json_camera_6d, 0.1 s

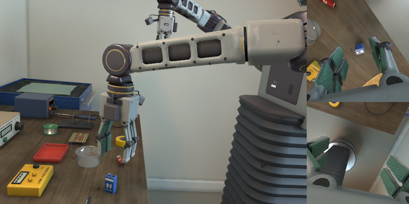R 37 -202 1064, -10 97 23, -8 -24 97, 112. L -94 123 651, -10 97 24, 93 17 -31, 57. Camera 389, 10 -97 -23
{"right": {"position": [0.037, -0.202, 1.064], "rotation": [-0.992, -0.073, -0.104, -0.084, -0.243, 0.966], "gripper": 0.112}, "left": {"position": [-0.094, 0.123, 0.651], "rotation": [0.345, -0.195, 0.918, 0.934, 0.172, -0.315], "gripper": 0.057}}

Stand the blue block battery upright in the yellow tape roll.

{"right": {"position": [0.036, -0.202, 1.064], "rotation": [-0.992, -0.073, -0.104, -0.084, -0.242, 0.967], "gripper": 0.112}, "left": {"position": [-0.096, 0.126, 0.652], "rotation": [0.345, -0.195, 0.918, 0.934, 0.172, -0.314], "gripper": 0.042}}
